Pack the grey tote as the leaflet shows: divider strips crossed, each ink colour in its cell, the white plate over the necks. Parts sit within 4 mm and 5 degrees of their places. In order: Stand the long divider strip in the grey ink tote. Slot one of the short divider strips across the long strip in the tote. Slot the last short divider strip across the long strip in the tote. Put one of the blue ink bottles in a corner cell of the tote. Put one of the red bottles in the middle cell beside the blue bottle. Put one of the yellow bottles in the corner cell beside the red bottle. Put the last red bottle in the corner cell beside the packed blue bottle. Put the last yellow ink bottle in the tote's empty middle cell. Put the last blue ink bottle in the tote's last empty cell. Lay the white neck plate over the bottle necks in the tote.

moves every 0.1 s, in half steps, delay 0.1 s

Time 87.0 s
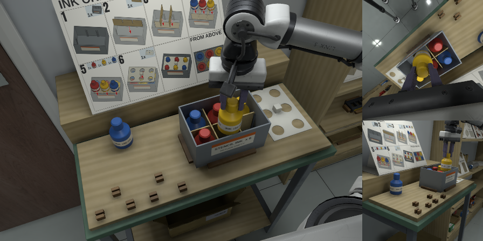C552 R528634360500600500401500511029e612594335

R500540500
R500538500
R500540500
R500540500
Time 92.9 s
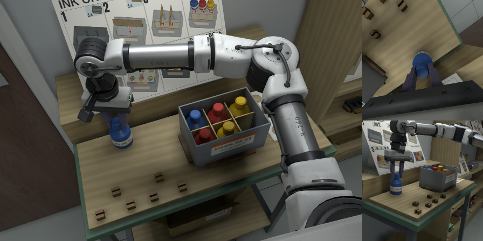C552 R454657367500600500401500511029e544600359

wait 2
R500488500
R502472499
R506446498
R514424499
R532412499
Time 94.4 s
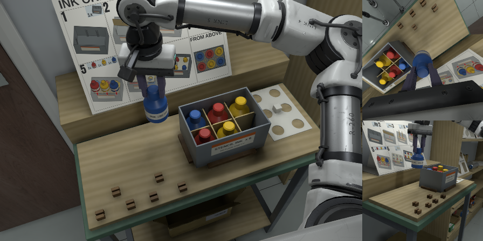C552 R485627366500600500401500511029e573587353

R609500499
R609500499
R609500499
R610500498e593498438
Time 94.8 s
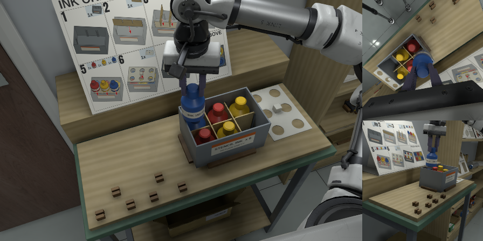C552 R508626366500600500401500511029e593589346

R609500499e590484426
R606500498e579494429
R598500497e568508437
R577502500e553500443
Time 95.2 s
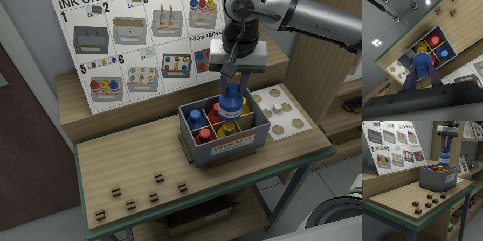C552 R531626365500600500401500511029e612589333

R554502499e534484452
R527502500e516482471
R510504500
hold
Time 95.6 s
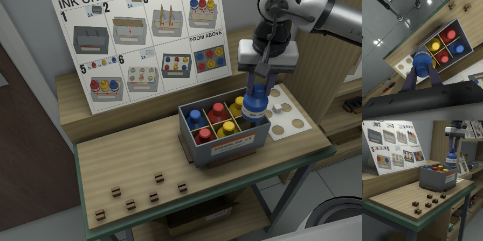C552 R543627365500600500401500511029e620588323

hold
hold
R500506500
R500516500
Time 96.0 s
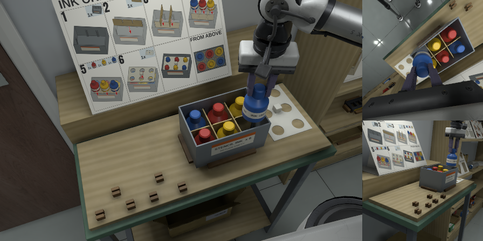C552 R543627365500600500401500511029e620588323

R500528500
R500536500
R500540500
R500540500
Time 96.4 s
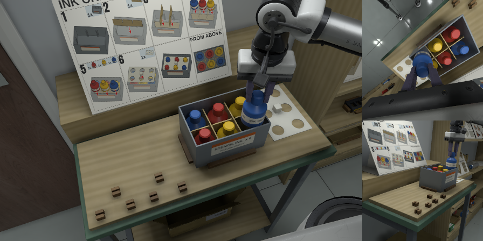C552 R543634365500600500401500511029e621590323

R500540500
R500540500
R500540500
R500538500
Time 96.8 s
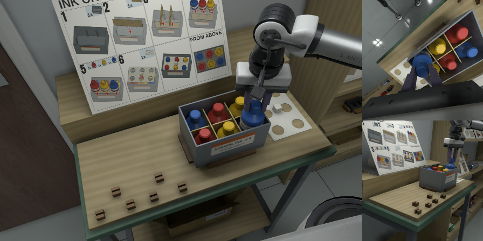C552 R543643365500600500401500511029e622595324

R500540500
R500540500
R500538500
R499532498
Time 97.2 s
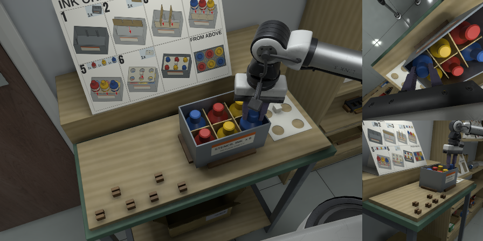C552 R543651365500600500401500511029e623599324

R500524500
R500518500500500500510
R500508500502500499508
hold
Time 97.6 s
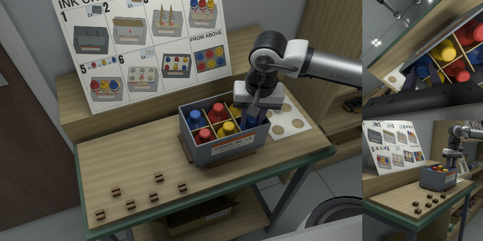C552 R543656365500600500401500511029e623602325

R500502500500500500500
hold
hold
hold
hold
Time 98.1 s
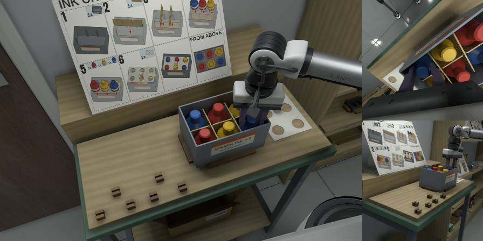C552 R543656365501600500401501511037e623602325

R500488500
R500474500
R500450500
R502434503500502500500
R511436512500514500500
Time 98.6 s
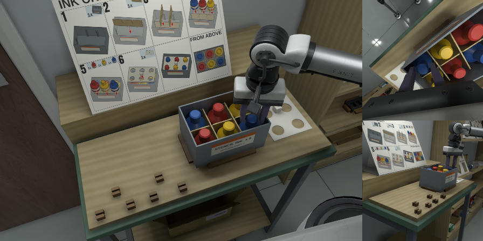C552 R543651365500600500401500511037e623599324

R521452522500528500500
R527468527500536500500
R530480530500536500503
R530490530500536500500
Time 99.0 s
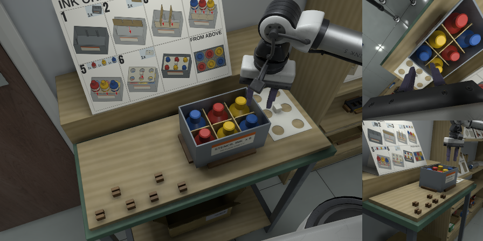C552 R547640369500600500404500527037e623593322

R530494530500538500500
R529496529500538500500
R529498529500536500500
R530500530500536500500
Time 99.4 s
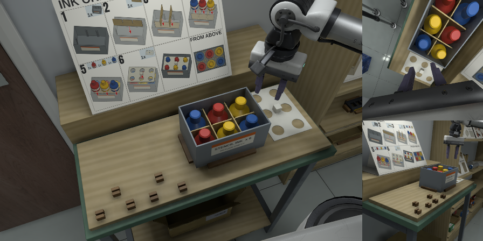C552 R553638375500600500415500552040e623591320

R530502530502538499500
R530506530502538499503e501488492
R530512527500536500500
R530520527500536500500
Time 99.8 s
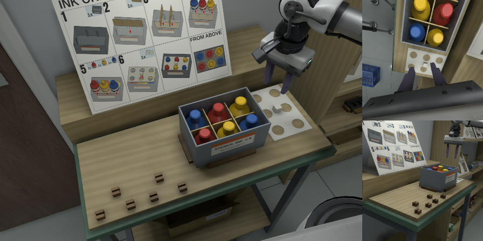C552 R559639381501600500432500573040e624590319

R529528529500536500500
R527544530500536500500
R526562528502534499500
R521580522502526499500
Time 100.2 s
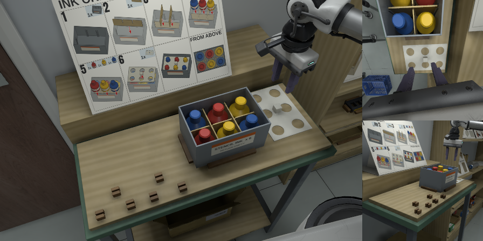C552 R566645387501600500453501588043e624591319

R516586515501518502500
R509574508501510502500
R504554502
R500530500
